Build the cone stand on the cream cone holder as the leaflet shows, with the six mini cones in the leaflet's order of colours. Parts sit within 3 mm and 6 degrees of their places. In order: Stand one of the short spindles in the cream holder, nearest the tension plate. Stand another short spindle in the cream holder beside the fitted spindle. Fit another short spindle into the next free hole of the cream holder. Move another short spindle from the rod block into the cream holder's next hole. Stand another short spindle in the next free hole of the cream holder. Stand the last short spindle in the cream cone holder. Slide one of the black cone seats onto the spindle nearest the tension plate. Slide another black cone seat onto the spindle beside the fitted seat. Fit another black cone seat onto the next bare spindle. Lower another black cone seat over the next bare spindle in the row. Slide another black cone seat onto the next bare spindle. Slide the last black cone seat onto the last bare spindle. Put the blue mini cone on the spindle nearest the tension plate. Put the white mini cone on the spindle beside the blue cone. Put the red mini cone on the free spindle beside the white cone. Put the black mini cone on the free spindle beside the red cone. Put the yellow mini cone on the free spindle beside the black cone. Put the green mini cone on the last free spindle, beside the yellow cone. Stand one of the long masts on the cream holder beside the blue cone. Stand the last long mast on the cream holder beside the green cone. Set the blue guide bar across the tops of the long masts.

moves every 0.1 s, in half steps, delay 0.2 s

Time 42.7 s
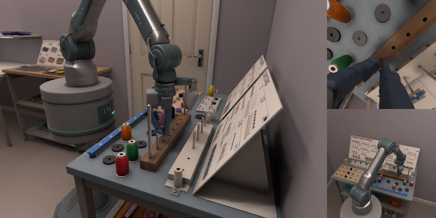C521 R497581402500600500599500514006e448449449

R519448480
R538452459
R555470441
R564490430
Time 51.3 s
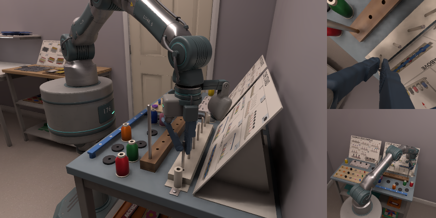C521 R511575367500600500599500515006e453471432

R500508502
R499508504
R497510504
R497514504
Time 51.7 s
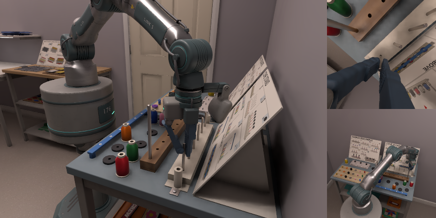C521 R511577367500600500599500515006e454472432

R498516502
R500514502
R500510502
R497506504
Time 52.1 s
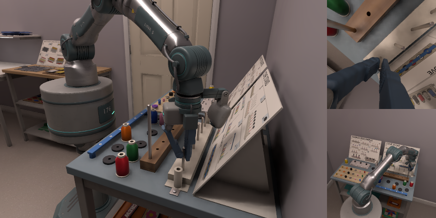C521 R511580367500600500599500515006e454473431

hold
hold
R498500502500500500512
hold
hold
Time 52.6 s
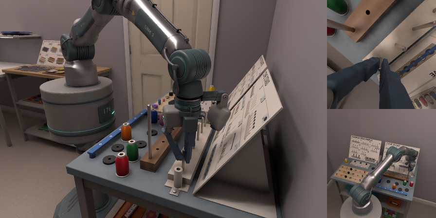C521 R511582367500600500599500515006e454474431

hold
R499486504
R501470504
R503444505
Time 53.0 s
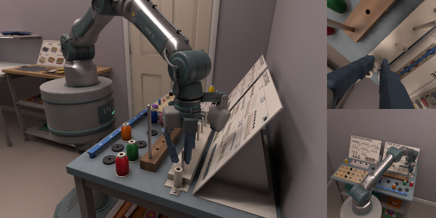C521 R511582367500600500599500515018e454475431

R503416505
R513414522500500498534
R534438556500502498500
R553468580500502498500
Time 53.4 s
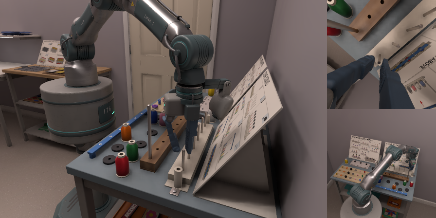C521 R512571367500600499599500515018e453469433

R562486591500502498500
R562496593501502496500
R562498595501502496500
R561496594501502496500
